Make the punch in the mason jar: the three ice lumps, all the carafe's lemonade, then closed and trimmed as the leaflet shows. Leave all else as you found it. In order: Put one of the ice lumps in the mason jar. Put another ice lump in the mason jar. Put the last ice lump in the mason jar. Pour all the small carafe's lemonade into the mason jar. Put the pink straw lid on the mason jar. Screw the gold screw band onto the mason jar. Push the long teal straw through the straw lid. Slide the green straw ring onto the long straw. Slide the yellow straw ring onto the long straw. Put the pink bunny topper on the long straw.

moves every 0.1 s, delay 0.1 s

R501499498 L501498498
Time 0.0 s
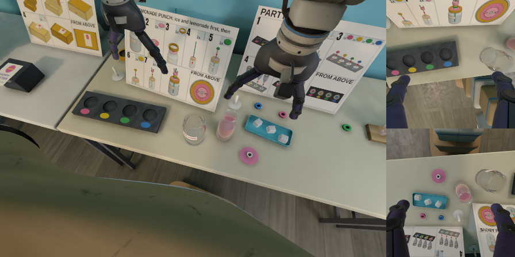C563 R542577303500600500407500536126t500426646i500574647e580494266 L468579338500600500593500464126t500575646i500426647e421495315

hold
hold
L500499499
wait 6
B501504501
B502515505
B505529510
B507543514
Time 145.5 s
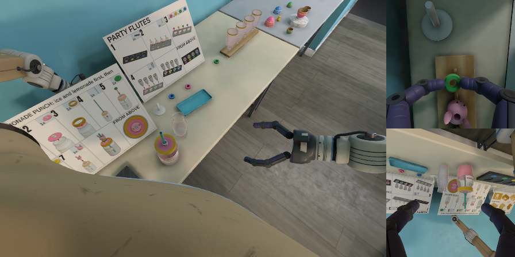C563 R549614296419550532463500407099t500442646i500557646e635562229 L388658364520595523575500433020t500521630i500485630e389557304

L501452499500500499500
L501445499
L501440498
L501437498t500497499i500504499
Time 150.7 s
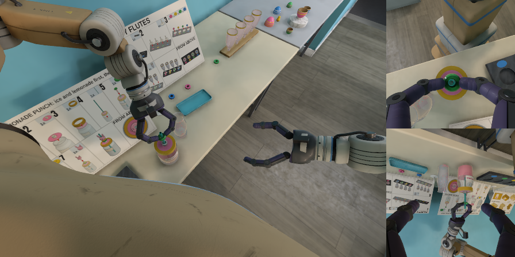C563 R548614296419550532463500407099t500442646i500557646e634562229 L480622303529585456416500445019t500520630i500484631e410542324

L499520499
L499516498
L500510499
L500505499
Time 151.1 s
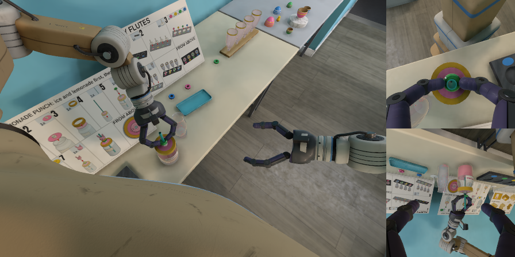C563 R548614296419550532463500407099t500442646i500557646e634562229 L480630302529585456416500445019t500520630i500484631e411547323

hold
hold
hold
Lt500499500i500502499
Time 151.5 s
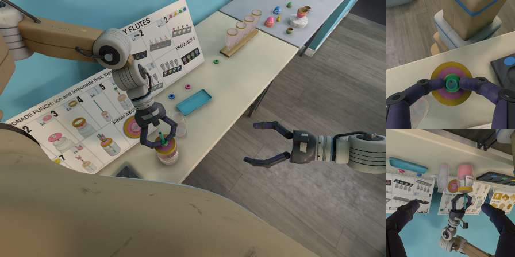C563 R548614296419550532463500407099t500442646i500557646e634562229 L480631302529585456416500445019t500520630i500484631e411548324

L500498499t500501500i500501500
Lt500502500i500498500
L500498499t500504500i500495500
L500494499t500509501i500488500
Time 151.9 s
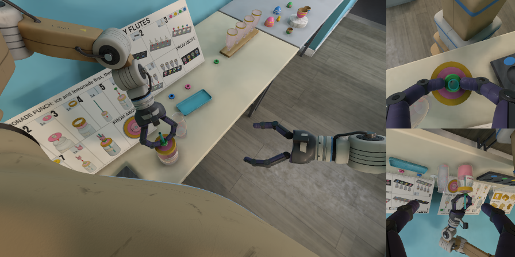C563 R548614296419550532463500407099t500442646i500557646e634562229 L480631302529585456417500445021t500522630i500484631e411548323

L500488499t500505500i500490499
L500479499e499486502
L499470499i500498499
L496463500500498500500
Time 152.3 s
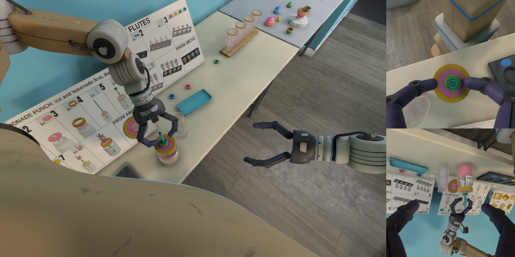C563 R548614296419550532464500407099t500442646i500557646e634562229 L480625302529585457417500445037t500527630i500474631e411545324

L492460502500496501500
L481464505500491501500
L470468510500485501500
L458474514500478502500
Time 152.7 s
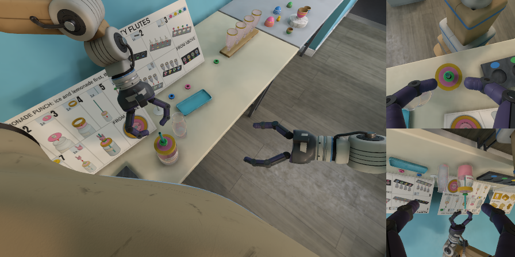C563 R548614296419550532464500407099t500442646i500557646e634562229 L475609304532586460422500437037t500527630i500474630e403537321

L449478517500474503500
L447481517500473503500
L446480518500473503500
L447480517500473504500
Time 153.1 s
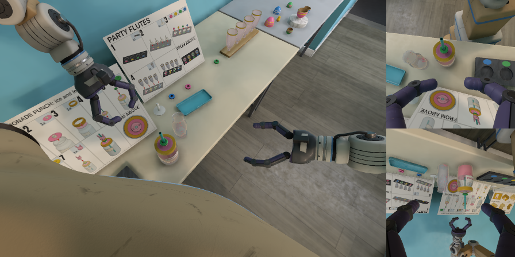C563 R548614296419550532464500407099t500442646i500557646e635562229 L455600312542587475451498413037t500527630i500474630e382534302

L448480516500474504500
L459484512500480504500
L471488508500486503500
Re500500500 L478490506500489503500e496493488
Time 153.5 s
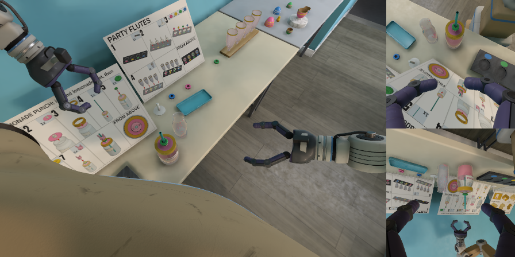C563 R549614297419550532464500407099t500442646i500557646e635562229 L435593319544589489482497402037t500527630i500474630e372534285

L479490506500490503500e496488488
L475490506500488503500e497488487
L463487511500482503500e494485480
L451487514500477504500e496478477
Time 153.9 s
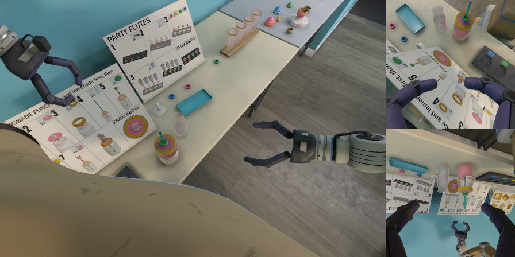C563 R549614296419550532464500407099t500442646i500557646e635562229 L424589322543590497501496400037t500527630i500474630e370531279

L447491516500475505500e498474478
L448497518501474505500e502475485
L449506520501475505500e503478490
L448514521500475504500e503486499
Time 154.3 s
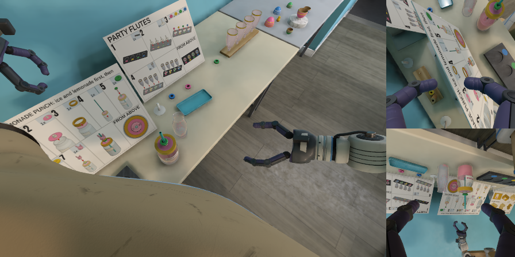C563 R549614297419550532463500407099t500442646i500557646e635562229 L402587331535593511537497407037t500527630i500474630e369521270

L452521520500477504500
L455528519500478504500
L461535517500481503500
L468541515500484503500
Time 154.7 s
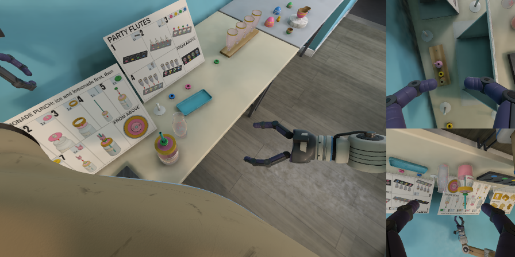C563 R549614297419550532463500407099t500442646i500557646e635562229 L382597339526594520564498424037t500527630i500474630e370518271

L478547511500489503500
L487552506501493502500
L495556502
L500558500
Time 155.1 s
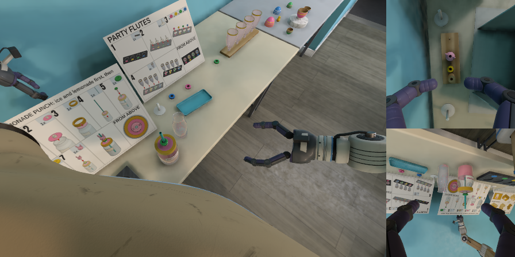C563 R549614296419550532463500407099t500442646i500557646e635562229 L373618344521595523575499434037t500527630i500474630e371526278

L502557499
L503552499
L503544499
L503532498
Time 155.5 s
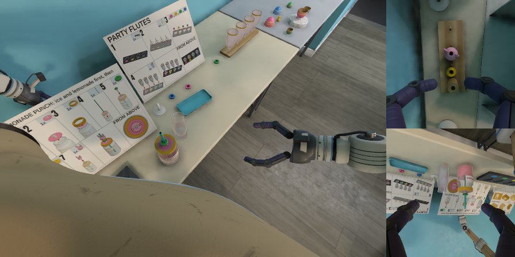C563 R549614296419550532463500407099t500442646i500557646e635562229 L372641344521595523575500434037t500527630i500474630e373536285

L502520498
L501509499
L501503499
hold
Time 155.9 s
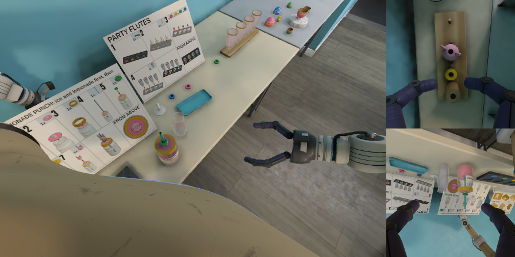C563 R549614296419550532463500407099t500442646i500557646e635562229 L373649344521595523575500434037t500527630i500474630e375542289

hold
hold
hold
hold
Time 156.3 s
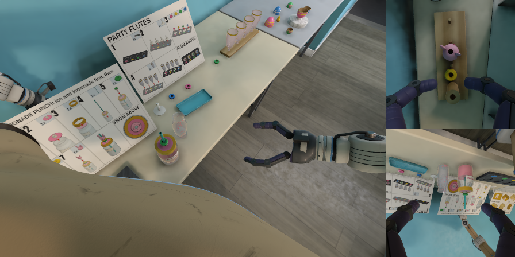C563 R549614296419550532463500407099t500442646i500557646e635562229 L373649344521595523575500434037t500527630i500474630e375542289

L502498499
hold
hold
L501501498
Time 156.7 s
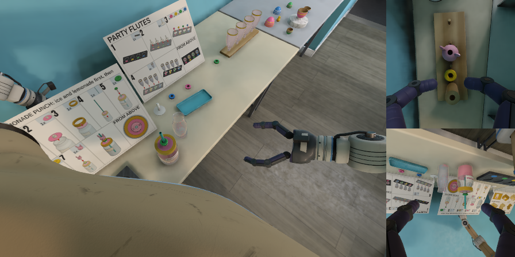C563 R549614296419550532463500407099t500442646i500557646e635562229 L373649344521595524575500434037t500527630i500474630e375542289

L501506498
L501513498
L501518498
L501522499
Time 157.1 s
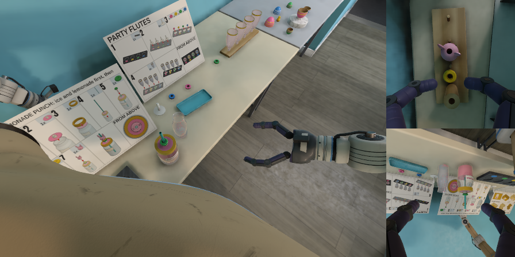C563 R549614296419550532463500407099t500442646i500557646e635562229 L373654344521595523575500434037t500527630i500474630e375544290

L500523498
L500519499
L501512499
L501507499
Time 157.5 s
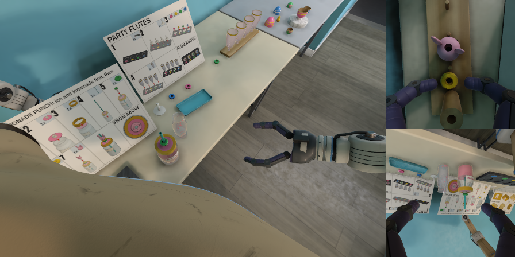C563 R549614296419550532463500407099t500442646i500557646e635562229 L373663344521595523575500434037t500527630i500474630e379552293

L500503499
hold
hold
hold
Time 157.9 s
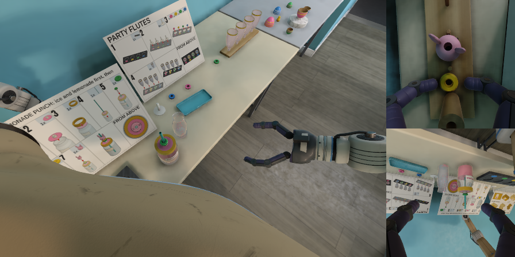C563 R549614296419550532463500407099t500442646i500557646e635562229 L373664344521595524575500434037t500527630i500474630e379554294

Lt500495500i500504500
hold
Lt500495500i500504500
Li500504501
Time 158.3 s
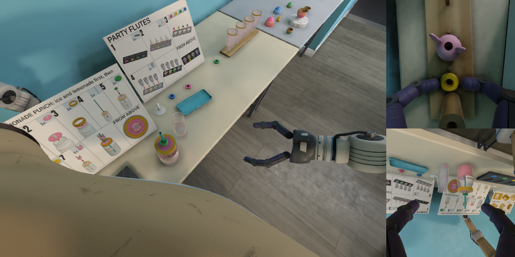C563 R549614296419550532463500407099t500442646i500557646e635562229 L373664344521595524575500434030t500523630i500477630e380554294

Li500504501
Lt500503501i500504501
Li500505500
Li500505500
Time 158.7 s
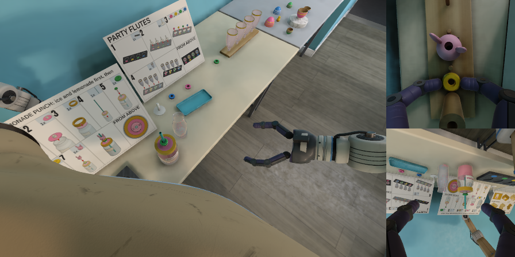C563 R549614296419550532463500407099t500442646i500557646e635562229 L373664344520595524575500434025t500522630i500481630e380554294

Li500505500
Li500505500
Lt500497499i500501499
Lt500495499i500503498
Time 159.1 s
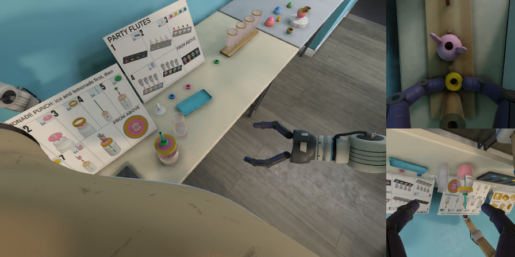C563 R549614296419550532463500407099t500442646i500557646e635562229 L373664344521595524575500434022t500524630i500485630e380554294

hold
L501499499t500495499i500505498
hold
hold
